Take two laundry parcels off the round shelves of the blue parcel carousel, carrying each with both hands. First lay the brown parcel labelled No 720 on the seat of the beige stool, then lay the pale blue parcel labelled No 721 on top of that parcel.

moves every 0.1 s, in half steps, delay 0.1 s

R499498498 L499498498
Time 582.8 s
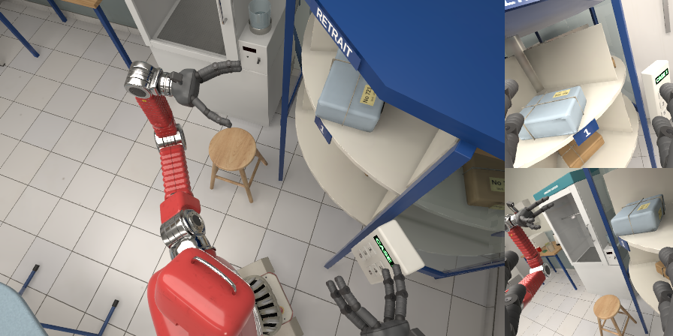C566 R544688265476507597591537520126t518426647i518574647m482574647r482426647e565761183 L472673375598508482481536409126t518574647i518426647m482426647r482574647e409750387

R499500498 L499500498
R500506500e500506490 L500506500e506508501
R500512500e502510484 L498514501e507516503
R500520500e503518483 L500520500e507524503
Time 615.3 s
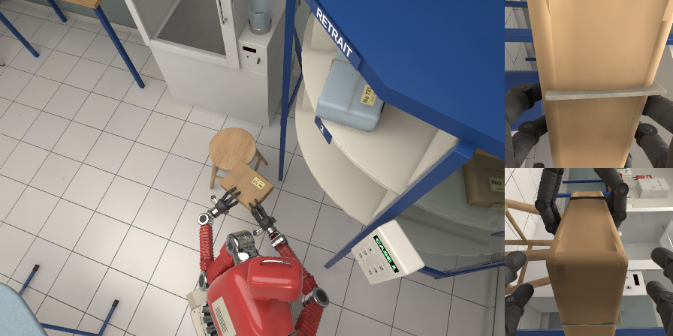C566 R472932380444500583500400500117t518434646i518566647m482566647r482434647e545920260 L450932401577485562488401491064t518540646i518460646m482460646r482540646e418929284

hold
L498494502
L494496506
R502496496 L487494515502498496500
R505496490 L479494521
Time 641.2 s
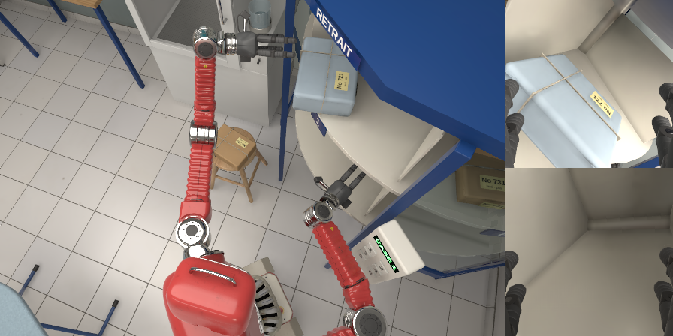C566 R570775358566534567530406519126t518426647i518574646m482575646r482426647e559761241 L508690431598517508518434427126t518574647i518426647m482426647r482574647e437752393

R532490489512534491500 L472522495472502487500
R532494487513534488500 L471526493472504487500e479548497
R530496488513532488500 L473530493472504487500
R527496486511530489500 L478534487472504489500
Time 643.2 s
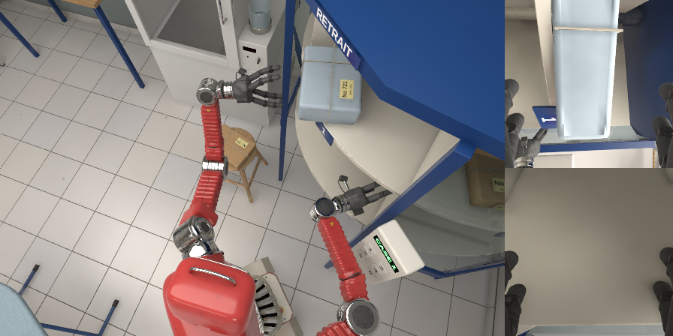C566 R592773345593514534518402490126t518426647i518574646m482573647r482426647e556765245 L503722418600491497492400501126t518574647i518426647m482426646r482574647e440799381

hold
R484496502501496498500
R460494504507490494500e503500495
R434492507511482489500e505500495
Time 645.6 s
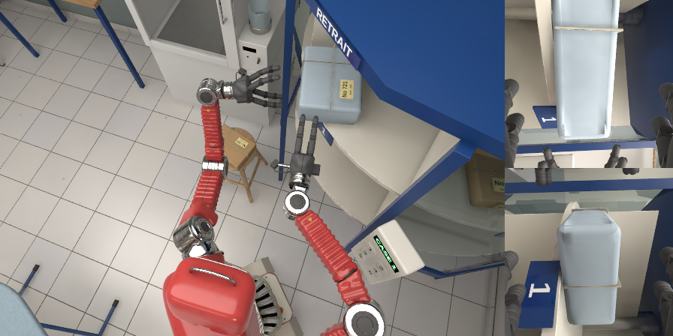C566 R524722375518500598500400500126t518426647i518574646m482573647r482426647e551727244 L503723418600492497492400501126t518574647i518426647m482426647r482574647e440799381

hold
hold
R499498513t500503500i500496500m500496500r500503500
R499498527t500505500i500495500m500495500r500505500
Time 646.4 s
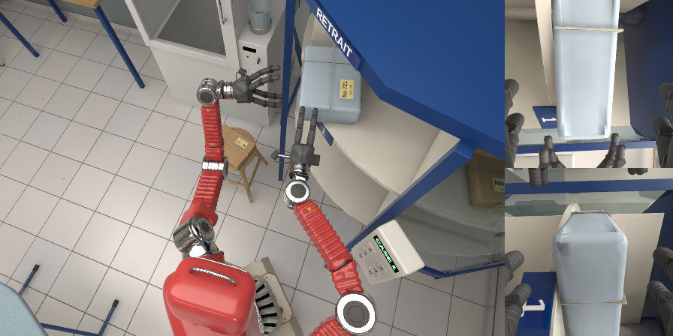C566 R524723383518500598500400500119t518432647i518567647m482566647r482432647e547728250 L503723418600492497492400501126t518574647i518426647m482426646r482574647e440799381

R503496536t500503500i500496500m500496500r500504500
R503498528t500503500i500496500m500496500r500504500
R503498520t500503500i500496500m500496500r500504500
R501498512t500503500i500496500m500496500r500504500
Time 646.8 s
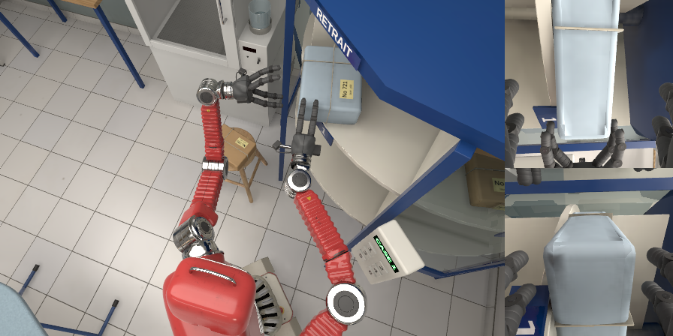C566 R526722391518500598500400500110t518436647i518562647m482561647r482438647e542729255 L503723418600492497492400501126t518574647i518426647m482426647r482574647e440799381

R500496506t500503500i500496500m500496500r500504500
Rt500503500i500496500m500496500r500504500
Rt500504500i500496500m500495500r500504500
Ri500496500m500495500r500504500
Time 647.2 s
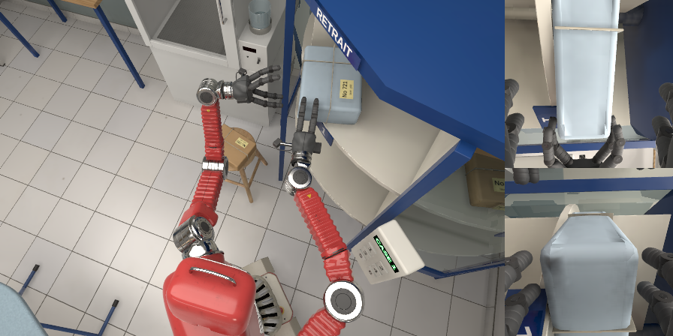C566 R526722392518500598500400500101t518440647i518557647m482556647r482442647e541729257 L503723418600492497492400501126t518574647i518426647m482426647r482574647e440799381

Rt500504500i500495500m500495500r500504500
Rt500503500i500495500m500495500r500504500
Rt500504500i500495500m500495500r500504500
Rt500504500i500495500m500501500r500504500
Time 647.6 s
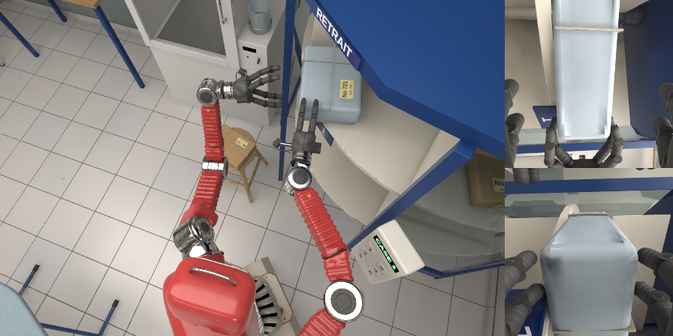C566 R526722392518500598500400500092t518444647i518552647m482552647r482447647e541729257 L503723418600492497492400501126t518574647i518426647m482426646r482574647e440799381

Rt500504500i500501500m500501500r500504500
Rt500504500i500501500r500499500
R497498495500498500500t500504500r500499500
R493498489500494500500t500500499i500498500m500498500r500502500
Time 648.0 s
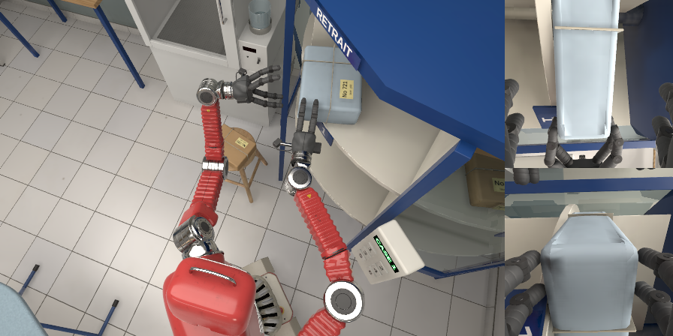C566 R526722392518500598500400500088t518448647i518553647m482553647r482448647e541729257 L503723418600492497492400501126t518574647i518426647m482426647r482574647e440799381

R490496484500490500500t500510500i500481500m500481500r500518500
R489496480500488500500t500522498i500464496m500465496r500535496
R486498479500486500500t500531496i500455491m500455491r500545491
R486498479500484500500
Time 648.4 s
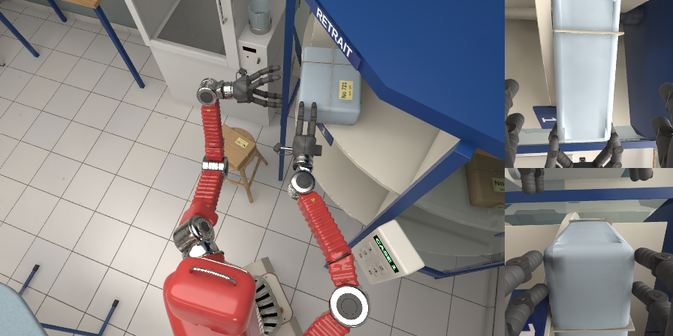C566 R524722389511500599500400500084t518450647i518550647m482550647r482450647e544729254 L503723418600492496492400501126t518574647i518426647m482426646r482574647e440799381

R487498483500488500500m500457492
R489498489500492500500
R490498492500494500500
hold
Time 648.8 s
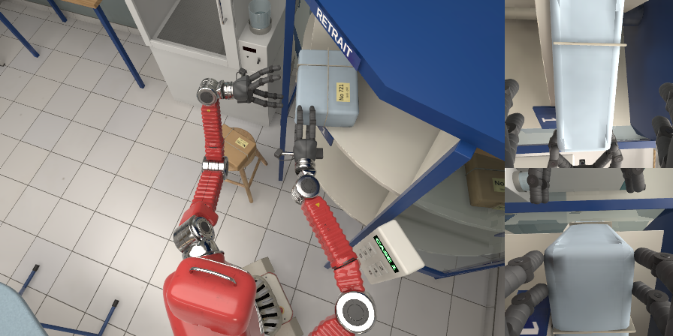C566 R523722386504500600500400500083t518450647i518550647m482550646r482451647e547729250 L503723418600492496492400501126t518574647i518426647m482426647r482574647e440799381

hold
hold
R496498499t500522498i500466495m500467496r500533496
R496498499500500500500t500507500i500488500m500488500r500511500
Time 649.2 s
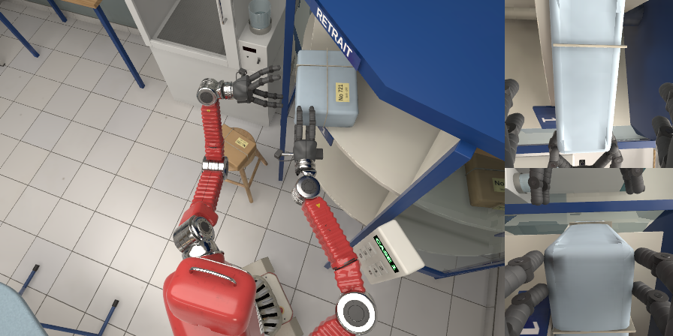C566 R522722386504500600500400500083t518450647i518550647m482550646r482451647e547729250 L503723418600492497492400501126t518574647i518426647m482426646r482574647e440799381

R497498503500504500500t500499500i500501500m500500501r500500501
R499498504500506500500m500501500r500499500
R502498508500510500500t500499500
R505498509502512499500i500500501m500501500r500499500e487496512
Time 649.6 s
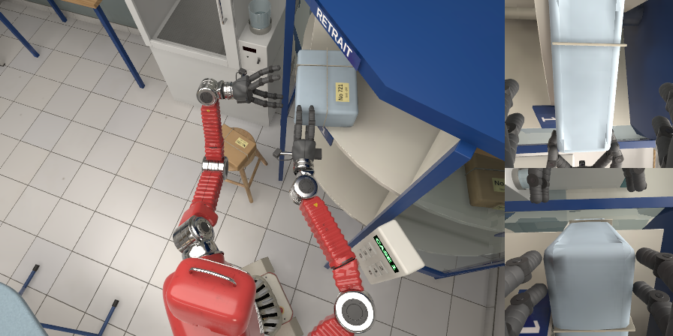C566 R522722386507500600500400500088t518448647i518552647m482552647r482448647e546729251 L503723418600492497492400501126t518574647i518426647m482426646r482574647e440799381

R504498507502510499500t500497500i500502500m500502500r500498500e488494509
R503496503500506500500t500494500i500506500m500505500r500494500e493498506
Rt500495500m500505500r500496500e497502505
Ri500503500m500503500
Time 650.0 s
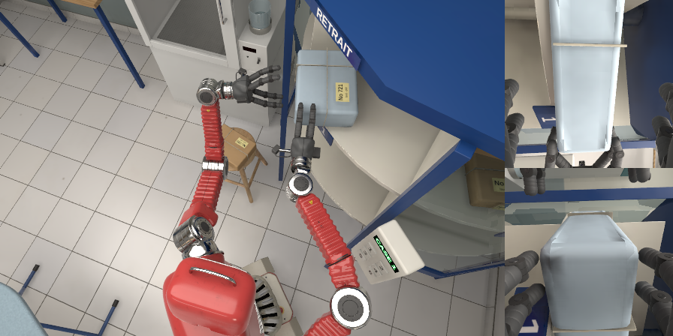C566 R523722388513500599500400500095t518444647i518556647m482555647r482445647e544729253 L503723418600492497492400501126t518574647i518426647m482426647r482574647e440799381

Rm500501500
Ri500499500m500499500
hold
hold
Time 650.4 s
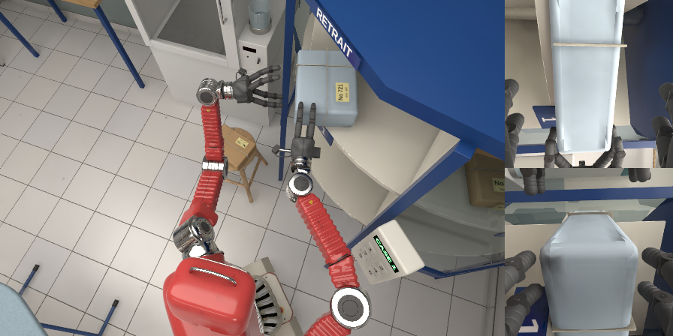C566 R523722388513500599500400500098t518443647i518557647m482557647r482444647e544729253 L503723418600492497492400501126t518574647i518426647m482426647r482574647e440799381

Rt500504500i500498500m500497500r500503500 L513496493500502500500t500497500i500503500m500504500r500496500
Rt500505500i500496500m500495500r500504500 L525496485500506500500t500495500i500505500m500505500r500495500
Ri500496500m500495500r500504500 L534496481501508498500m500505500
Rt500503500i500496500m500495500r500504500 L539498481501508498500t500496500i500503500m500505500r500497500
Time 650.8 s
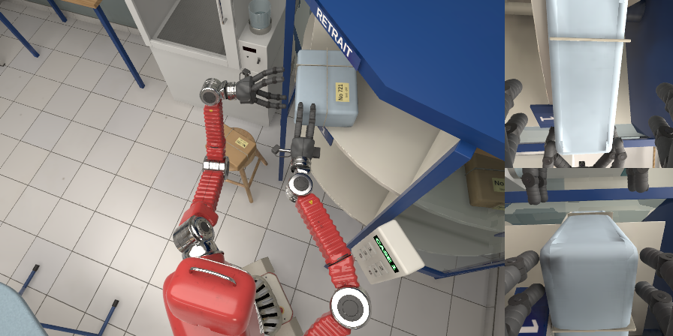C566 R523722388513500599500400500092t518447647i518555647m482554647r482447647e544729253 L507722416599491494492400501124t518570647i518430647m482430647r482570647e441799381

Ri500496500m500495500r500504500 L539498483500510500500t500497500i500503500m500505500r500496500
R498498499t500502500i500496500m500499500r500504500 L538496488500508500500t500497500i500504500m500505500
R494498493t500498500i500496500r500499500 L539496490t500497500m500504500r500497500
R488498485t500504500i500492500m500490500r500509500 L537498492500502500500i500503499m500504499r500497499
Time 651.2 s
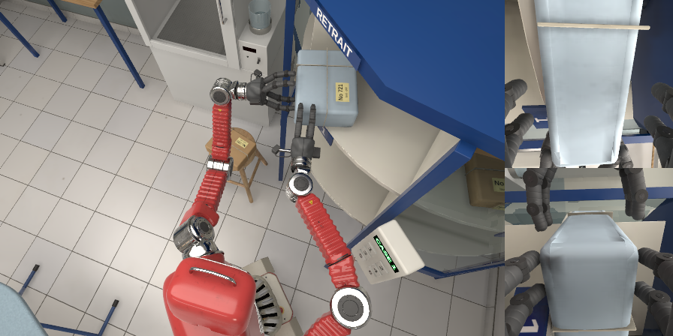C566 R523722388513500599500400500088t518448647i518552647m482552646r482449647e544729253 L516722413599491488491400501115t518566647i518435647m482436647r482565647e445799381

R484496477t500516499i500474498m500473498r500526498 L529496492t500497499i500503499m500504499r500497499
R483498476t500528497i500459493m500458493r500542493 L521496494t500497500i500503500m500505500r500497500
R484498477t500529496i500456491m500455491r500544491 L514498496t500497500i500505500m500506500r500495500
R485498483 L510496497t500497500i500505500m500506500r500495500
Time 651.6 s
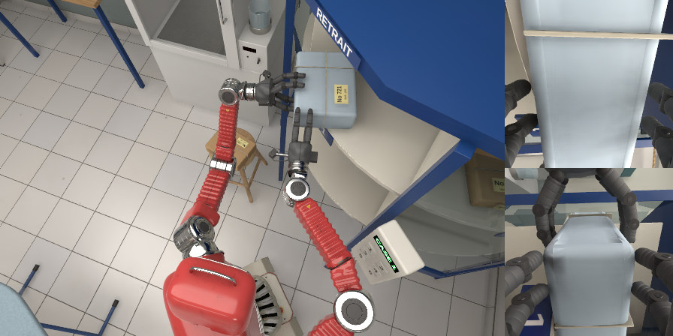C566 R521722384513500599500400500084t518450646i518550647m482550646r482451647e546729251 L522722411599491487491400501108t518562647i518438647m482442646r482562647e448798381

R489498490i500457492 Lt500497500m500506500
R495498495t500528497 Lt500497500i500505500m500506500r500495500
Lt500497500i500505500m500506500r500495500
Lt500496500i500505500m500501500r500495500
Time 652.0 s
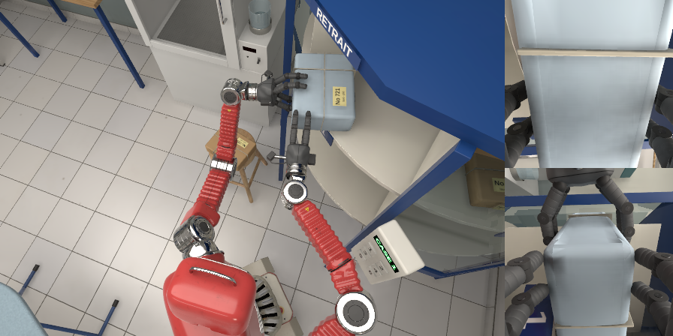C566 R520722383513500599500400500083t518450646i518550647m482550646r482451647e547729250 L523722411599491487491400501099t518559647i518444647m482448646r482556647e449798381

L497496497t500496500i500505500r500495500
Lt500496500i500505500r500495500
Lt500496500i500505500r500495500
Lt500496500i500501500r500500501
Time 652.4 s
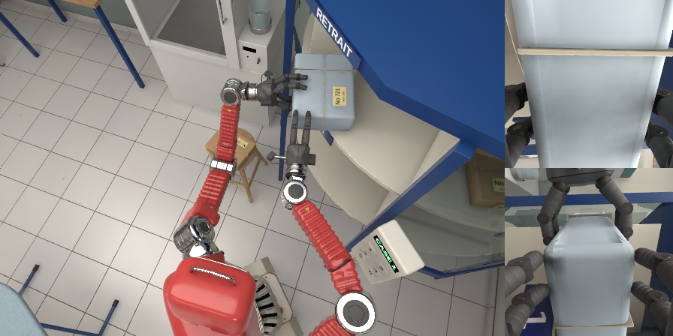C566 R520722383513500599500400500083t518450646i518550647m482550646r482451647e547729250 L523722411599491487491400501090t518554647i518448646m482448646r482552646e449798381

R497496497 Lt500496500i500499500r500501500
Lt500496500i500509500m500509500r500491500
R497492497 L498492499t500484500i500527498m500526499r500473498e508500498
R497488497 L498488499t500473497i500542493m500542493r500459493
R497484497 L496484499t500470496i500546491m500546491r500456491
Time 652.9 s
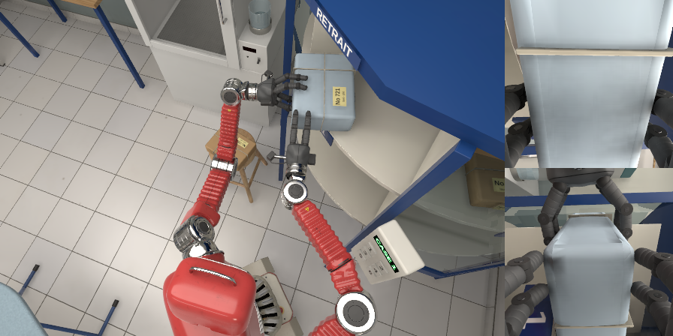C566 R520722383513500599500400500083t518450646i518549647m482550646r482450647e547728250 L523722411599491487492400501085t518550647i518449646m482449646r482550647e449798381

R497480497 L495480497i500547490
R497480497 L495480497m500547491
R499486496 L495482497t500474497i500546492
hold
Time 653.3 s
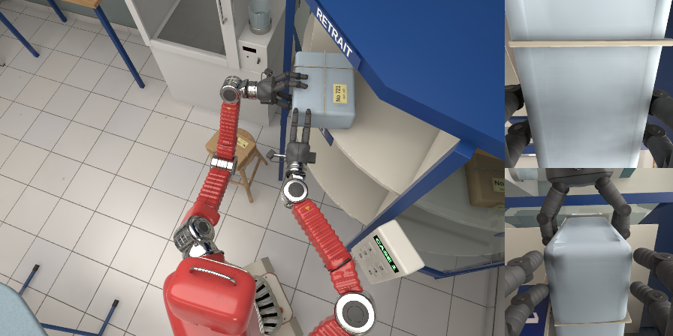C566 R519719382513500599500400500078t518452647i518546647m482545646r482453647e546727250 L523720412599492488493400502084t519548646i518448646m482449646r482549646e449796382

Rt500531494i500459490m500456488r500545488 Lm500545491r500457491
R498496499
hold
Rt500523497i500468494m500465493r500534494
R498500499t500507500i500488499m500488499r500512500 L498496494
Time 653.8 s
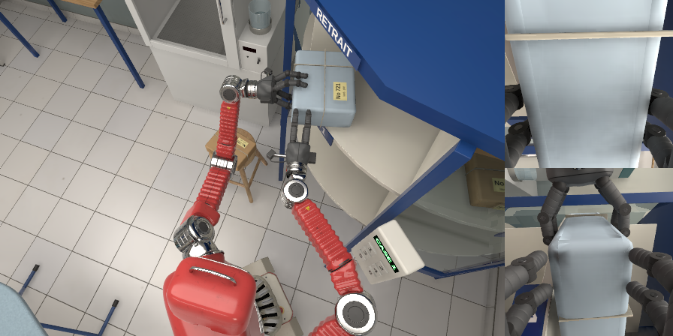C566 R519719382513500599500400500075t518454646i518545647m482546647r482454646e546727250 L523720412599493488493400503084t519548646i518448646m482449646r482549646e449795382

R498504499t500499500i500499500m500499500r500499500 L498502494
R498508499t500499500i500501500m500501500 L497506495
R498510501t500499500r500499500e500502500 L498510494i500548490
R501510502t500499500i500502500m500502500 L499510496
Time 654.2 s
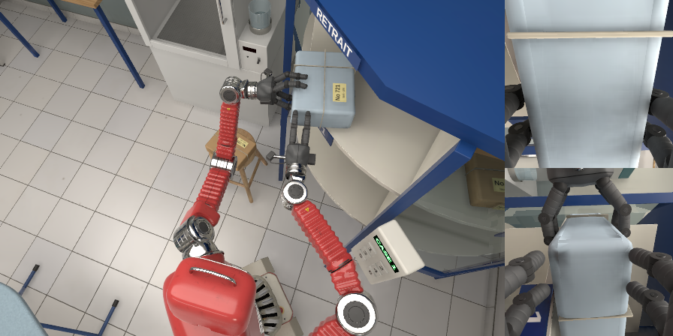C566 R519721382513499599500400499078t518452646i518545647m482546647r482452647e547728250 L523721411599492488492400501084t518548646i518448646m482449646r482549646e449796382

R501506504t500497500i500504500m500504500r500498500 L499508498
R502502506t500494500i500510500m500510500r500493500 L499506498
Rt500492500i500516500m500516500r500491500
Rt500490500i500521499m500521499r500489500
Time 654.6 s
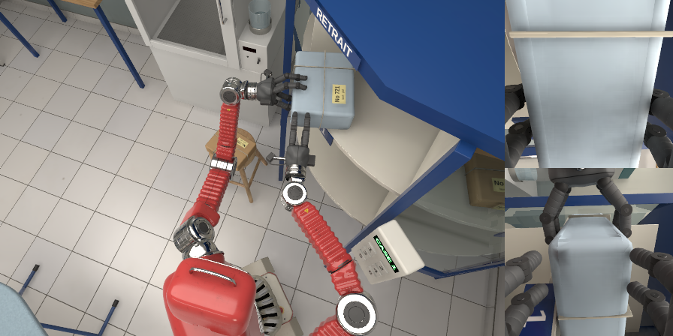C566 R519722382513499599500400499085t518447646i518548647m482548646r482448647e547729250 L523722411599492488492400499084t518549647i518449646m482450646r482549646e449797381

Rt500489500i500519498m500518499r500489500
Ri500507500m500507500r500493500
Ri500500501m500500501
Rt500499500i500496501m500496501
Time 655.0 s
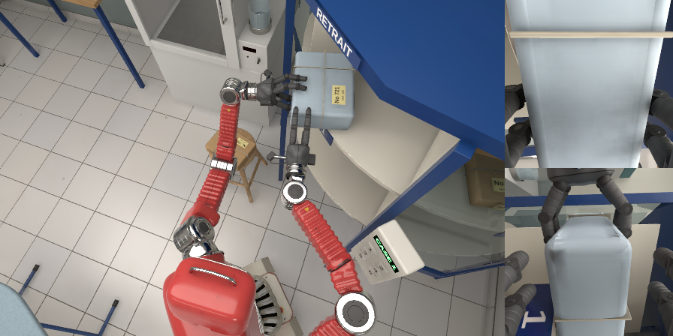C566 R519722382513500599500400500116t518436647i518568646m482568646r482437647e547728250 L523722411599492488492400499084t518549647i518449646m482450646r482549646e449798381

Rt500501500m500497500
Rt500505500i500499500m500499500r500501500
R500498508t500505500i500497500m500497500r500504500 L499500498496500499500
R503498518i500495500m500495500 L499498498498500499500
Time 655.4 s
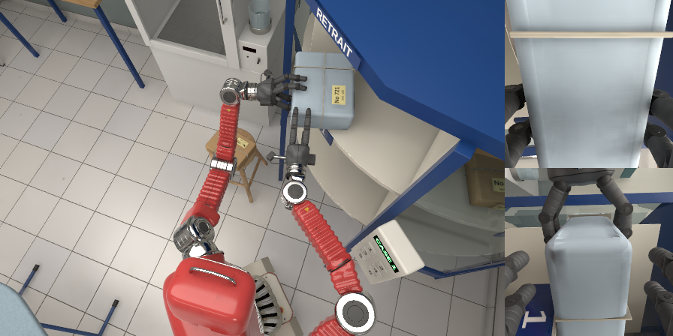C566 R519722383513500599500400500110t518438647i518564647m482564647r482437647e547728250 L523722411599492488492400498084t518549647i518449646m482450646r482549646e449798381

R501498520t500502500r500504500 L499498498499502498500
R500498515t500502500i500495500m500495500r500504500
R500496506t500502500i500495500m500495500r500504500 Li500546491m500545491
Rt500502500i500495500m500495500r500504500
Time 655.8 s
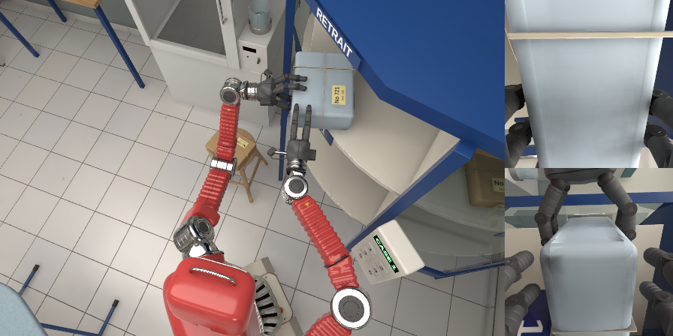C566 R520723386513500599500400500101t518441647i518558647m482559647r482442647e545729253 L523722411599492487492400498084t518548647i518449646m482450646r482549646e449798381

Rt500502500i500495500m500495500r500504500
Rt500503500i500495500m500495500r500505500 Li500547490
Rt500503500i500495500m500495500r500505500
Rt500504500i500495500m500495500r500505500
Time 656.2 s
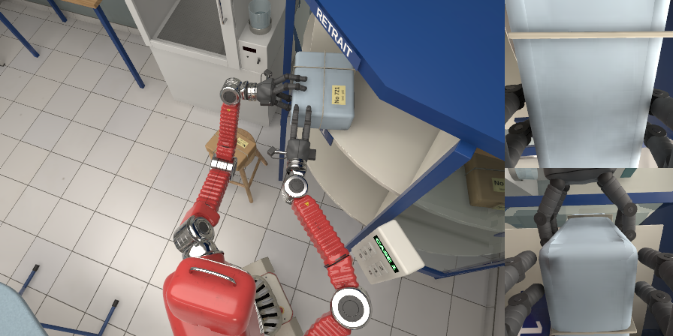C566 R520722386513500599500400500092t518444647i518553647m482553647r482447647e544729253 L523722411599492487492400498084t518548647i518449646m482450646r482549646e449798381

Rt500504500i500495500m500495500r500501500
Rt500504500i500500501m500500501r500499500
Rt500499500i500499500m500499500r500501500
Rt500510501i500483500m500483500r500518500
Rt500522499i500465495m500465495r500534496
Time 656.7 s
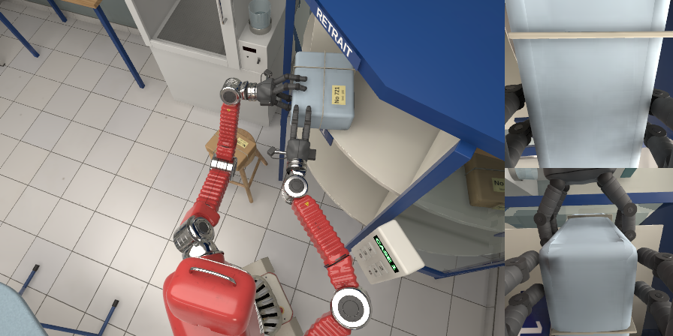C566 R520722386513500599500400500088t518447647i518551647m482552647r482447647e544729253 L523722411599492487492400498084t518548647i518449646m482450646r482549646e449798381

Rt500531496i500455490m500455490r500545491
hold
Rm500456491
R500494500 L499494498
R500490500 L499488498
R498484499 L499484498i500546491
